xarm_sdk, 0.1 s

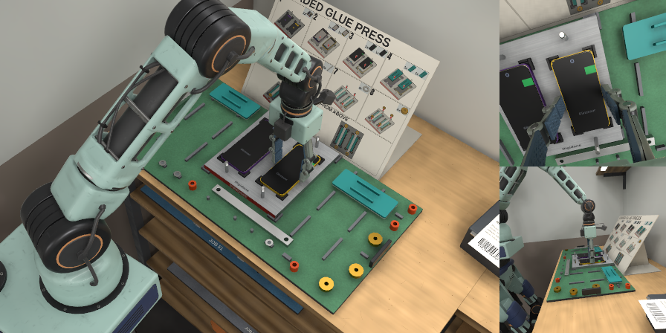R 531 -112 53, 0 0 -100, -13 -99 0, 67. Base. Camera -250 -516 1137, 52 34 -78, 56 -83 1
arm.set_servo_cartesian([530.6, -111.9, 53.3, 179.9, 0.0, -7.6])
arm.set_gripper_position(411)
base.move(0.0, 0.0, 0.0)

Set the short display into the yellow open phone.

arm.set_servo_cartesian([530.7, -111.9, 52.6, 180.1, 0.0, -7.7])
arm.set_gripper_position(488)
base.move(-0.1, 0.2, 0.0)
